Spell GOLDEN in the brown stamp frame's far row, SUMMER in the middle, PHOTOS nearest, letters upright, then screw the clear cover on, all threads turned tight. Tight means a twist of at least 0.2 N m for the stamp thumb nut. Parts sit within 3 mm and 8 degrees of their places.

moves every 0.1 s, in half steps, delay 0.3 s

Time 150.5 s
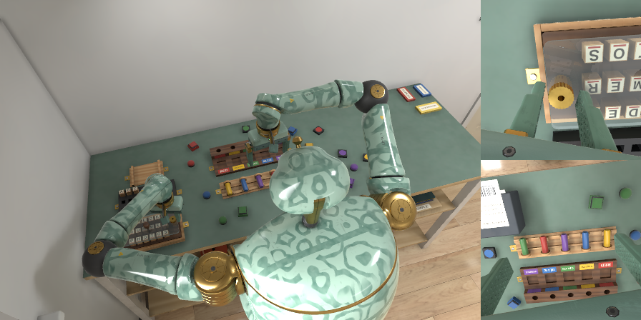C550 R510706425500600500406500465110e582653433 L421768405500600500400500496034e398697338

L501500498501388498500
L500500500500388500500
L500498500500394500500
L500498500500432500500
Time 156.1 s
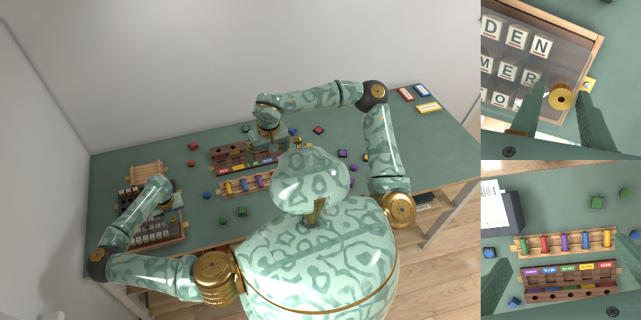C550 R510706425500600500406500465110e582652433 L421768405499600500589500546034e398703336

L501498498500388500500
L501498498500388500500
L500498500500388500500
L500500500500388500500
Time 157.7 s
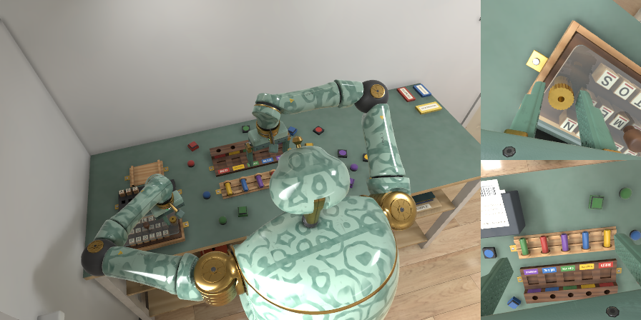C550 R510706425500600500406500465110e582653433 L421768405499600500422499437034e398695339

L501498498500434500500
L501500498500476500500
hold
L500500500500500500481
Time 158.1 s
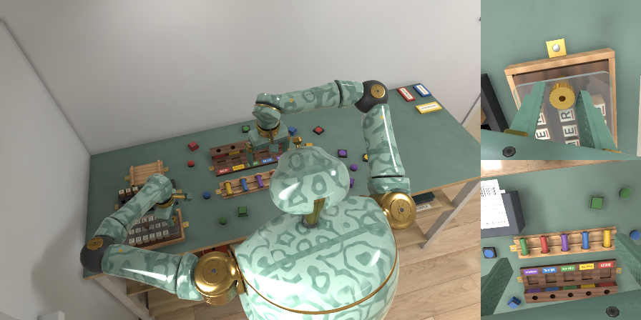C550 R510706425500600500406500465110e582653433 L421768405500600500492500400034e398693339

L500498500
hold
hold
L503498499502508501500
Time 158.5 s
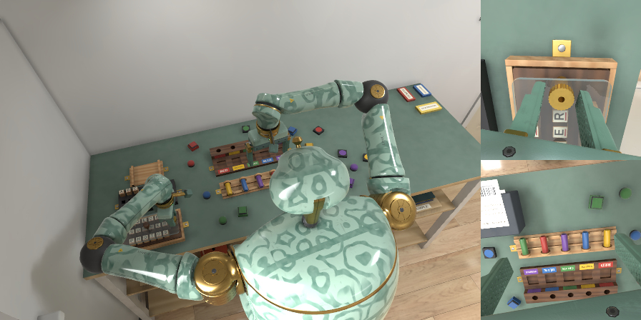C550 R510706425500600500406500465110e582653433 L421768405500600500503500400033e398693339

L501498498502544501500
L501498498500582500500
L500498500500602500500e500502500
L500498500500606500500
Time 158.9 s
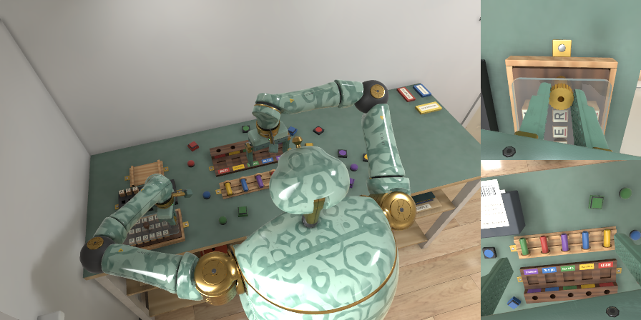C550 R510706425500600500406500465110e582653433 L421768405499600500501500400024e398693339

L500498500500606500500
L500498500500604500500
L500498500499604502500
L501498498499606502500
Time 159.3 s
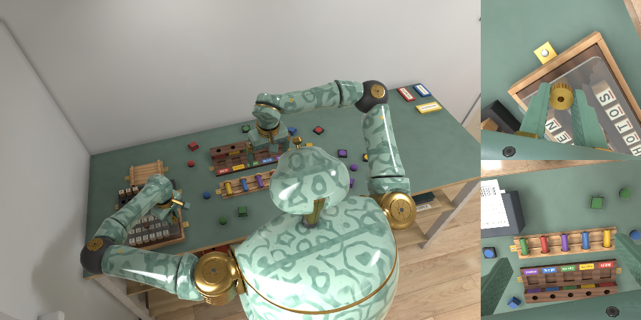C550 R510706425500600500406500465110e582653433 L421768405500600500445500416024e398694339

L501498498499606502500
L501498498500606500500
L498498499500606500500
L498498499500606500500
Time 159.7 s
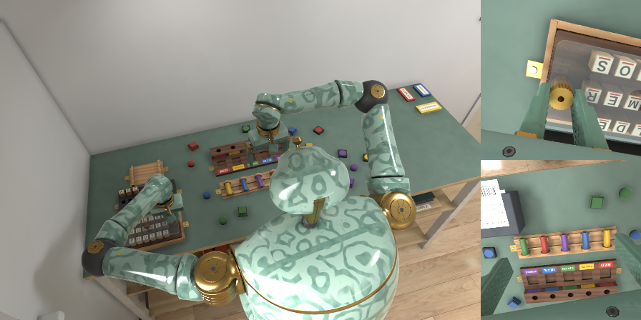C550 R510706425500600500406500465110e582653433 L421768405500600500401500488024e398697338

L501498498499604502500e500502500
L501498498499606502500
L501498498500606500500
L501498498500604500500
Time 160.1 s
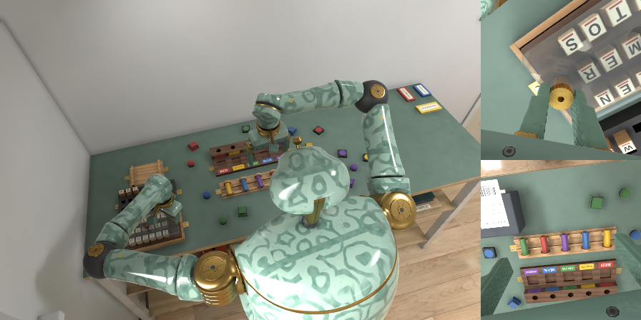C550 R510706425500600500406500465110e582653433 L421768405500600500422500562024e398699337

L500498500500606500500
L500498500500606500500
L500498500500606500500
L501498498499602502500
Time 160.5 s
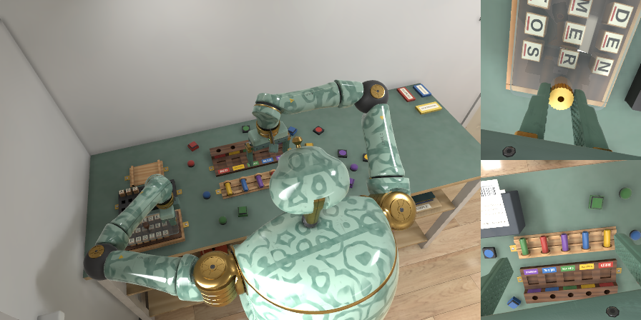C550 R510706425500600500406500465110e582653433 L421769405500600500479500598023e398700337

L501498498499584502500e500498500
L501498498500566500500
L501498498500558500500
L501498498500556500500
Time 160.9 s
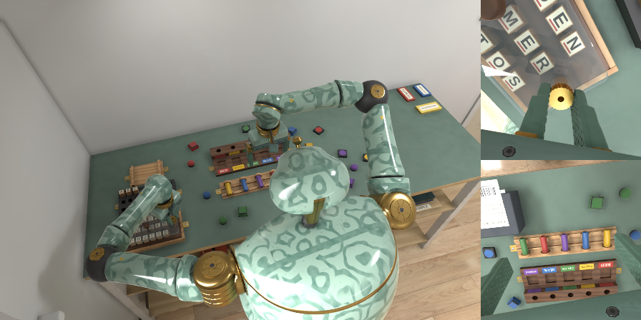C550 R510706425500600500406500465110e582653433 L421769405500600500554500584023e398702337

L500498500500558500500
L500498500500556500500
L501498498500480500500
hold
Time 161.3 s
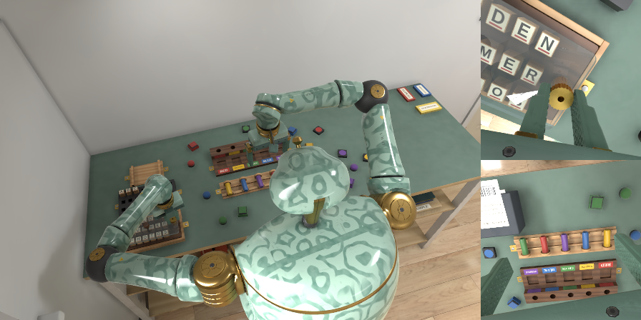C550 R510706425500600500406500465110e582653433 L421769405500600500590500544023e398703336

hold
hold
hold
L500498500500518500500
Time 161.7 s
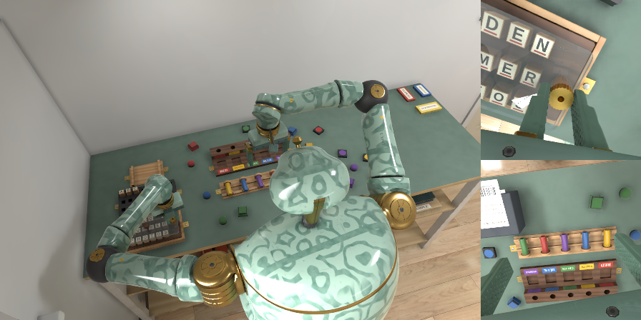C550 R510706425500600500406500465110e582653433 L421769405500600500591500540024e398703336

L500498500500534500500
L501498498500526500500
L501498498500512500500
hold
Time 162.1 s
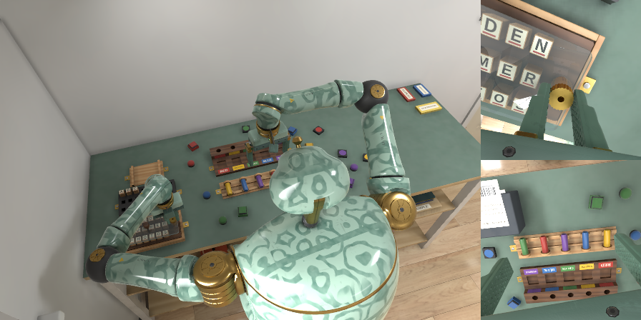C550 R510706425500600500406500465110e582653433 L421769405500600500594500534024e398703336

hold
L501498498500500500516
L500498500500498500500
hold
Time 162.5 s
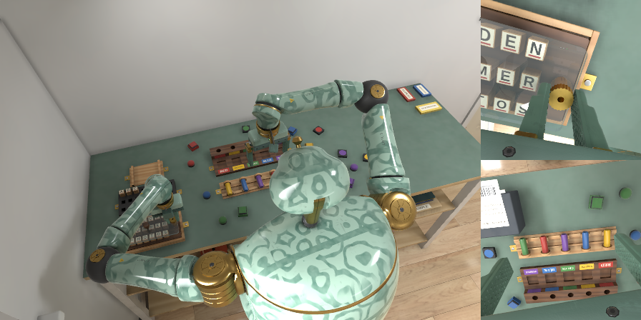C550 R510706425500600500406500465110e582653433 L421769405500600500596500527024e398703336

L500496500500498500500
L501472498
L504448500500498500500
L520448505500484500503
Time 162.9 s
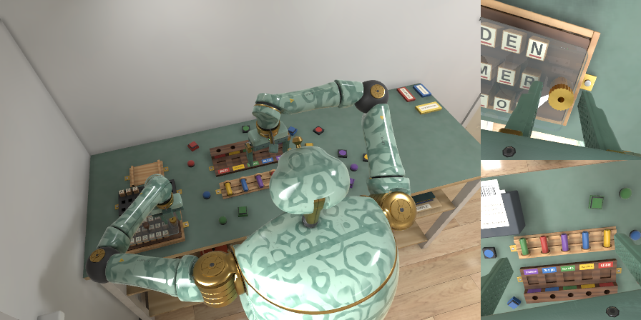C550 R510706425500600500406500465110e582653433 L421768405500600500596500528040e398703336

L538460510500470500500
L555476517500462500500
L568488523500460500500
L576498525498462499500
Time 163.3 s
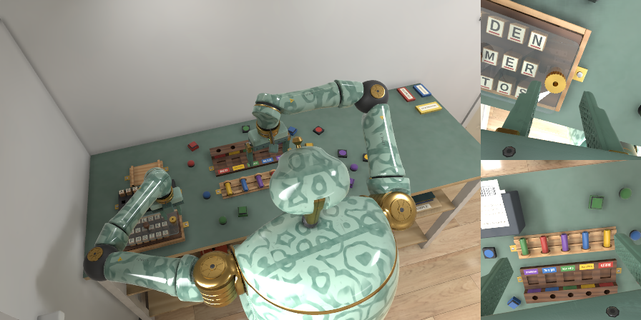C550 R510706425500600500406500465110e582653433 L423759406500600501593500536043e398700337

L574500524500462500500e519488559
L561502519500462500500
L543500513501464498500
L522500506501476498500
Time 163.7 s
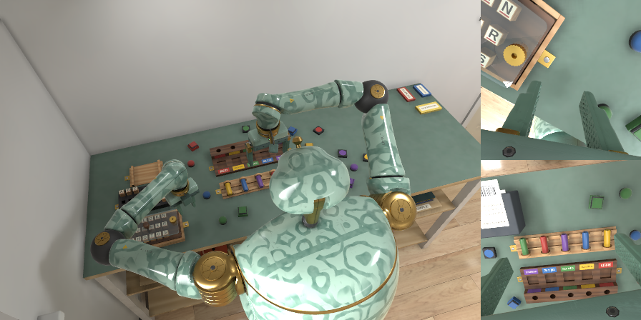C550 R510706425500600500406500465110e582653433 L438757411500600500579500561043e400698346

hold
hold
B500499499
B501494493
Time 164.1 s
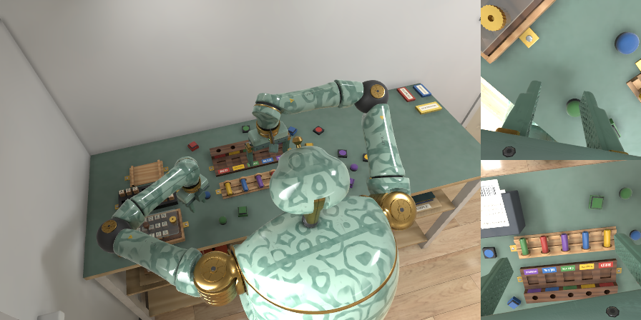C550 R510706425500600500406500465110e582653433 L445758413499600500565500576043e403697354

B502485482
B503474468
L508498502 B504463455
B505454444
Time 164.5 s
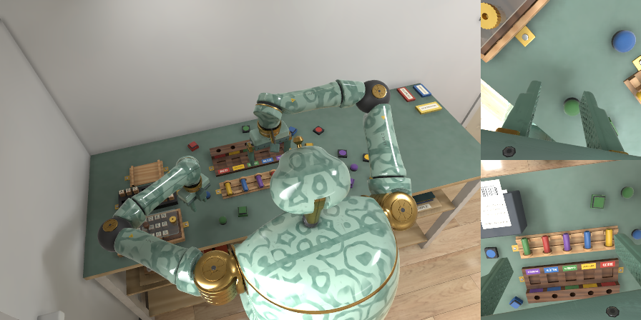C550 R513706425501600500406500466110e583653433 L447758415500600501566499575043e404697355

B505447436
B505442429
B505439426
B505438424
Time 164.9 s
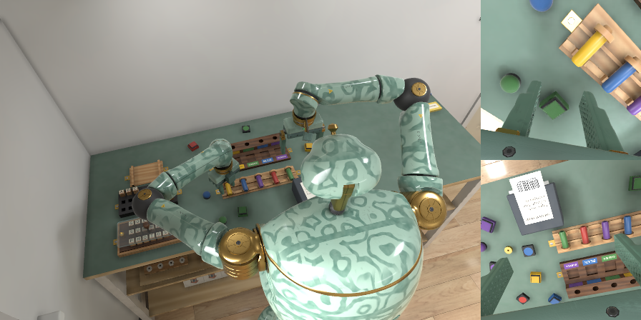C550 R543706436500600500402500480110e610653433 L477758434500600500576500565043e422697378

B504439426
B504442430
L498498496500500500500 B505447436
B505455444
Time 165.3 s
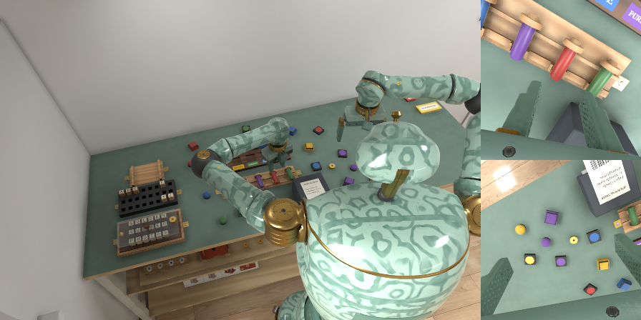C550 R592706442500600500400500502110e655653425 L527758456500600500589500546043e460697413

B504464455
B503474468
B502485482
hold
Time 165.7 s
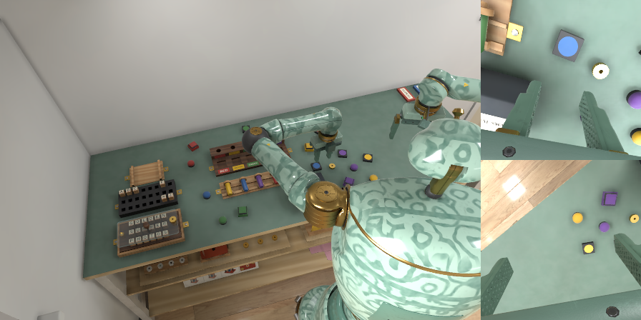C550 R633706439500600500402500520110e693653409 L571758464499600500596501530043e500697435

hold
hold
hold
hold
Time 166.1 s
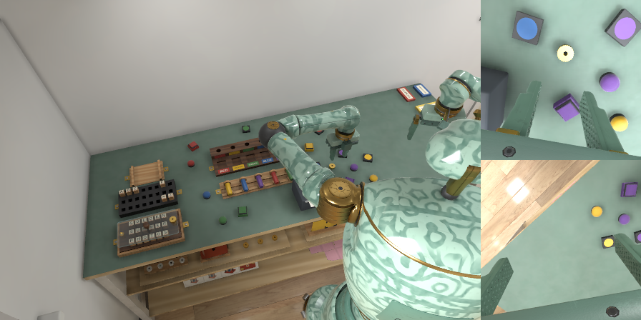C550 R643706437500600500403500525110e705653403 L583758465499600500597500525043e514697441

L499524511500488500500
L497548521500478500500
L498564524500474500500
L500566521500474500500
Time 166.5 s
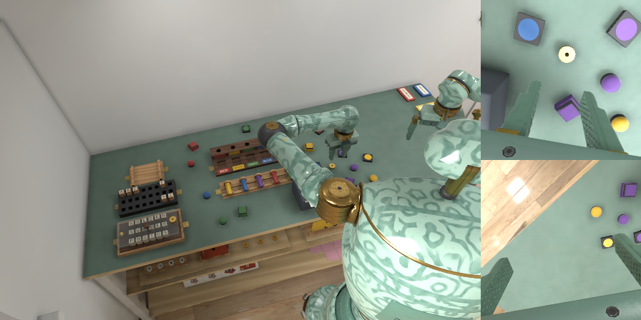C550 R642706437500600500403500525110e705653403 L582758465500600500597500525043e513697441

L499562513502474501500
L498556508502474501500
L498546503500484500500
L500534500
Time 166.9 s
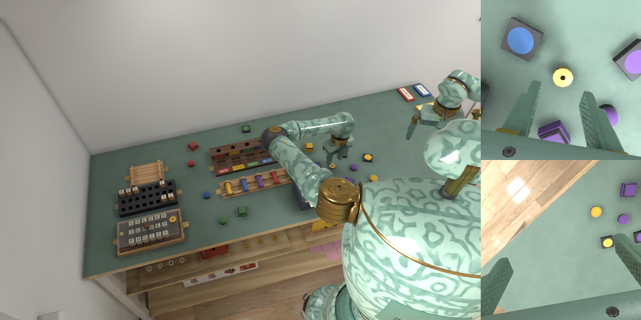C550 R642706437500600500403500525110e705653403 L582772470500600500590501544043e515703442

L501518498
hold
L500498500
hold
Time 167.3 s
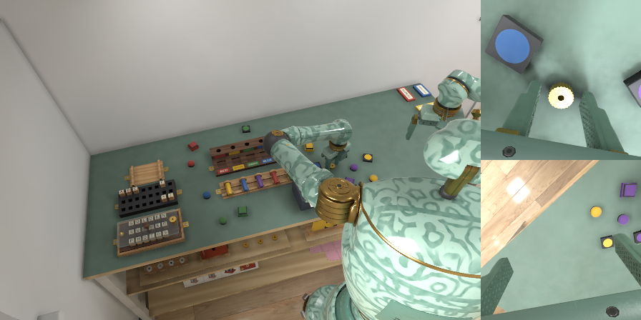C550 R642706437500600500403500525110e705653403 L581780471499600499585501553043e517708442

L500498500502500501472
hold
hold
hold
L499492497
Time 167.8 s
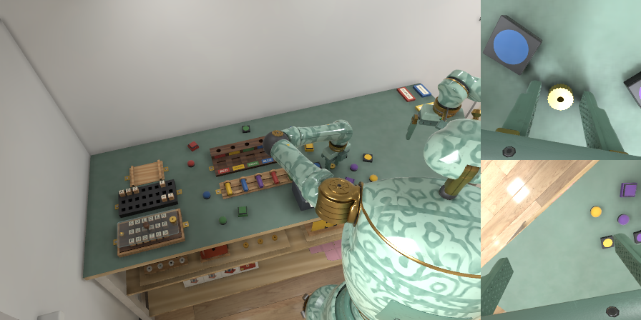C550 R642706437500600500403500525110e705653403 L582781471499600500585501552029e517708442

L501460498
L500426500500496500500
L493416505498484499500
L480424511498470499500
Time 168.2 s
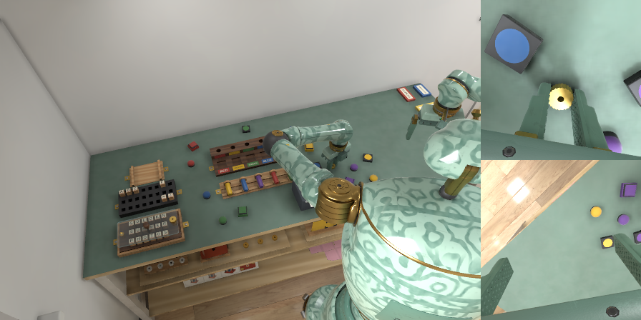C550 R642706437500600500403500525110e705653403 L581780471499600500585501552023e517708442

L454440524500462500500
L432456535500460500500
L419472541500462500500
L414482545500462500500
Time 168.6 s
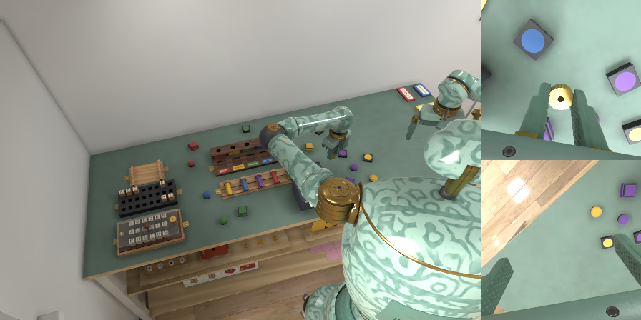C550 R642706437500600500403500525110e705653403 L578763473500600500576500565023e514700441

L411490546500462500500
L412492544502462501500
L412494544502462501500
L415496544502462501500e487492490
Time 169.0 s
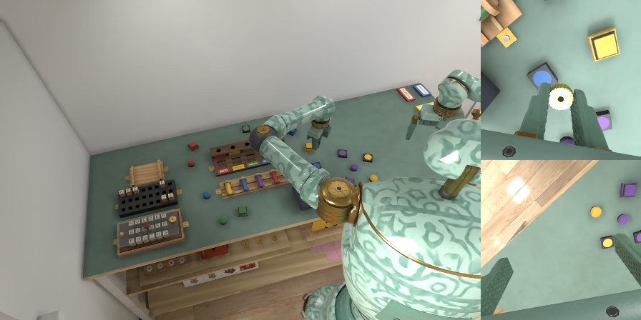C550 R642706437500600500403500525110e705653403 L561758482500600500554500584023e506696436

L431498536502462501500
L450498527502456501500
L476498514500430500500
L494498503500404500500
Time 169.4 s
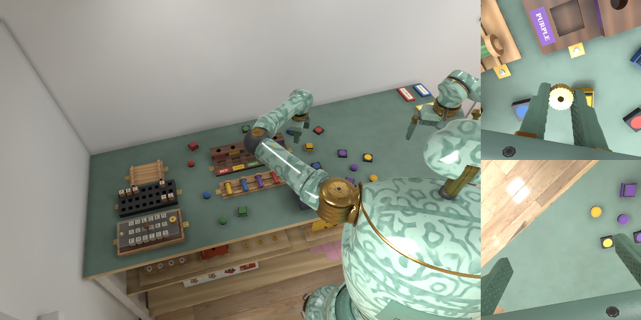C550 R642706437500600500403500525110e705653403 L543757492500600500528500596023e501695433

L501498498500392500500
L501498498500390500500
L501498498500390500500e502486501
L503500499500388500500
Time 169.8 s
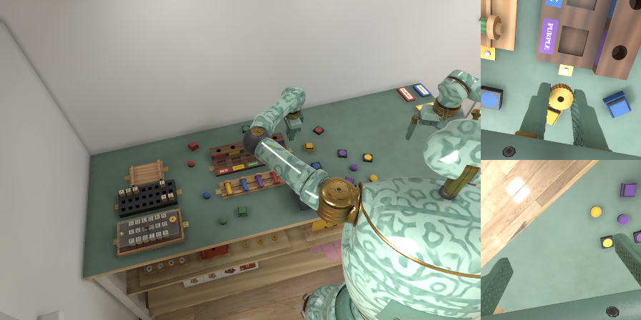C550 R642706437500600500403500525110e705653403 L538757495500600500471500596023e501694432

L501498498500388500500
L501498498500388500500e503484502
L500498500501388498500
L500498500501396498500
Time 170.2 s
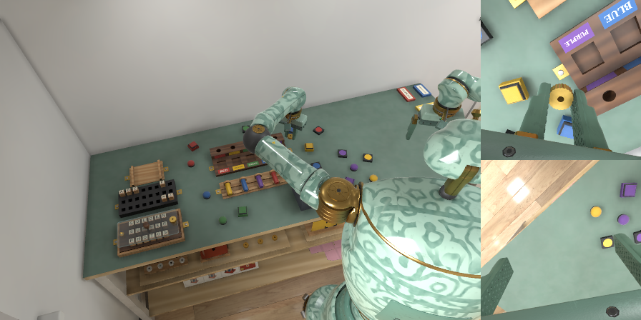C550 R642706437500600500403500525110e705653403 L538757495499600500415499553023e501691432

L499500497500434500500
L501498498500474500500
hold
L500498500
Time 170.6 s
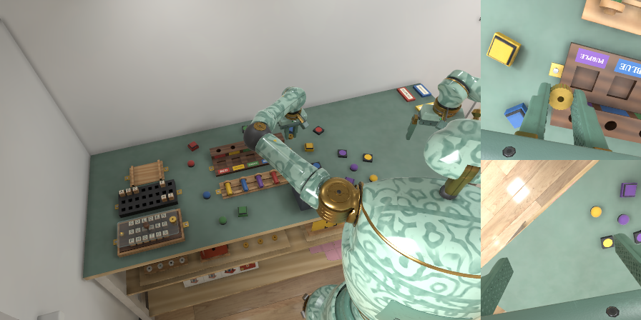C550 R642706437500600500403500525110e705652403 L538757495500600500403500475023e502689433

hold
B500504504
B499510511
B498517519
B497524527
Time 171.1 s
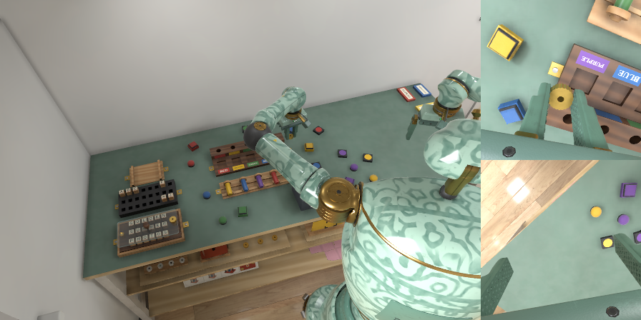C550 R642706437500600500403500525110e705652403 L538757495500600500407500464023e502688433

B496530534
B495535540
B494540546
B493545551
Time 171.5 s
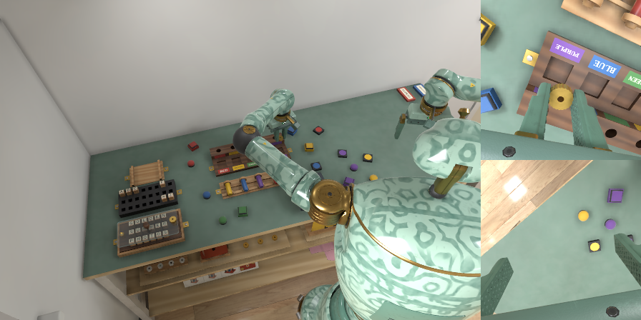C550 R633706439500600500402500521110e695652409 L527757492499600500408499460023e491688428

B492549555
B492551557
B492552559
B492553561
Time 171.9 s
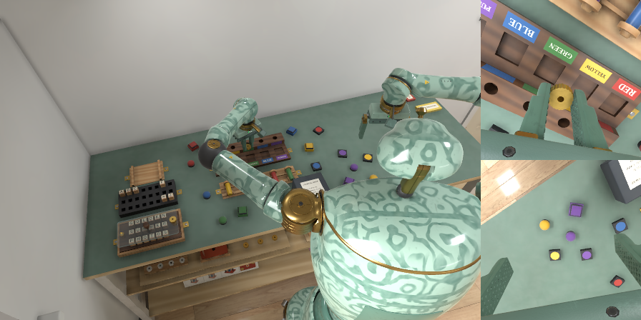C550 R600706443500600500400500506110e668652421 L487757480499600500415500447023e463688413

B491553561
B492552559
B492550556
B493547553
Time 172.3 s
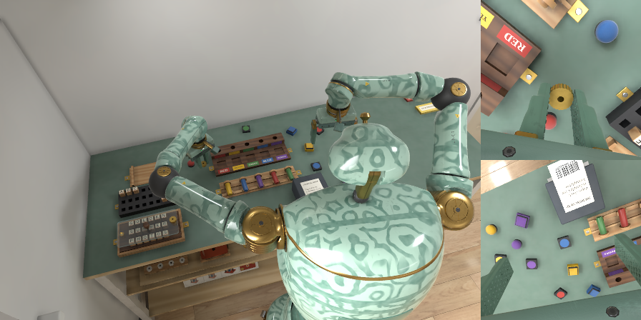C550 R564706442500600500400500491110e630652432 L447757462500600500424500435023e429688387

B493543549
B495538543
B496533537
B496527531
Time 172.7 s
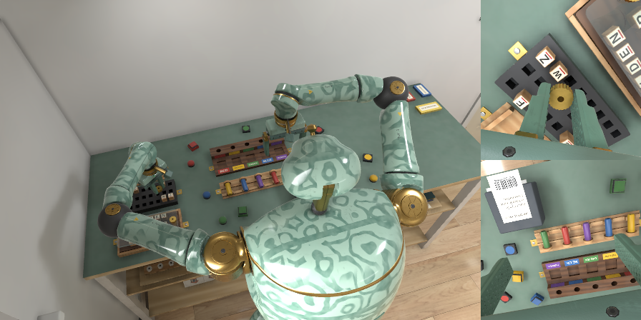C550 R520706433500600500404500472110e592652435 L402757429500600500438500421023e402688357

B497520523
B499514515
B500507507
hold
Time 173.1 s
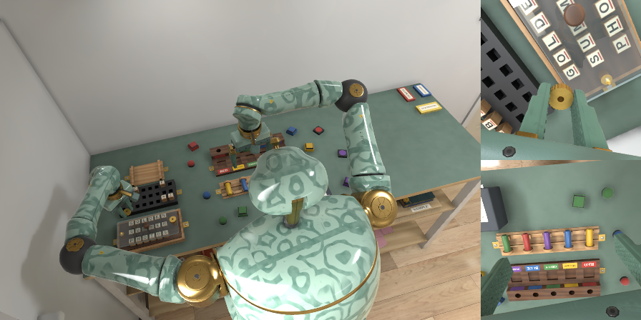C550 R497706424500600500408500462110e566652434 L380757408500600500447500415023e387688335

hold
hold
hold
hold
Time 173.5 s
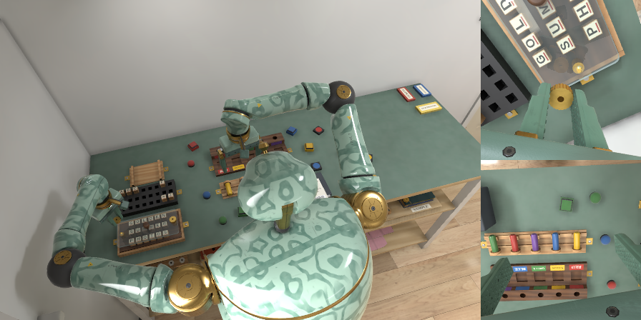C550 R489706421500600500409500458110e560652433 L372757400500600500450500413023e383689329

hold
hold
L499498486
L497498473
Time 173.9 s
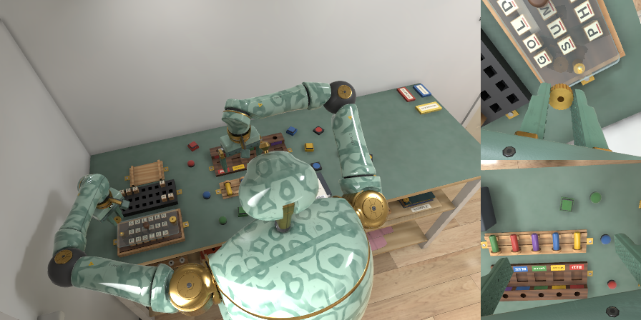C550 R489706421500600500409500458110e560652433 L373757400500600500450500413023e383688329

L497498468
L499498474
L502500485
L501500494
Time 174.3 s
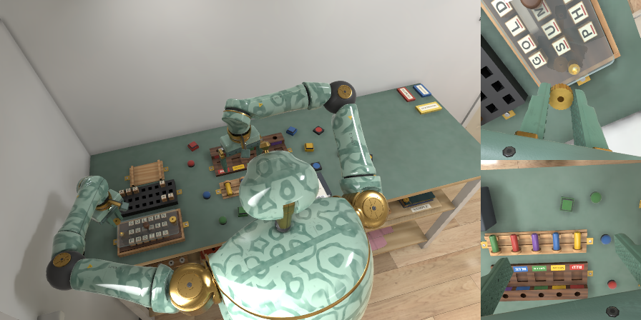C550 R489706421500600500409500458110e560652433 L372757398499600500450500413023e383689326

hold
hold
L504524498
L507546495
